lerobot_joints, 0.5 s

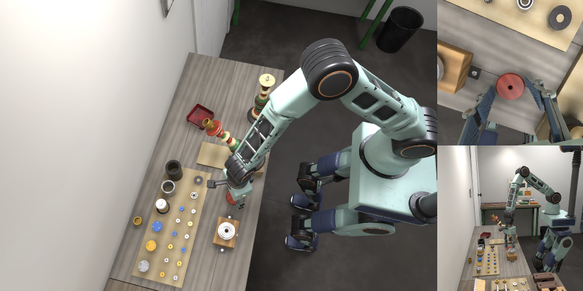R joints -6 49 18 112 -33 24 12, 443 162 24, 0 0 -100, 60 -80 0, 68. Torso joints 403. Base. Camera 443 466 1077, 9 -42 -91, -97 -23 1
{"j1.pos": -6.4, "j2.pos": 48.7, "j3.pos": 17.8, "j4.pos": 112.1, "j5.pos": -33.3, "j6.pos": 24.3, "j7.pos": 12.3, "grip.pos": 49, "t1.pos": 403.0, "forward.pos": 0.0, "left.pos": 0.0, "turn_left.pos": 0.0}

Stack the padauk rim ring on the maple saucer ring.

{"j1.pos": -6.5, "j2.pos": 49.0, "j3.pos": 17.6, "j4.pos": 112.0, "j5.pos": -33.4, "j6.pos": 24.0, "j7.pos": 12.3, "grip.pos": 34, "t1.pos": 403.0, "forward.pos": 0.0, "left.pos": -0.1, "turn_left.pos": 0.0}
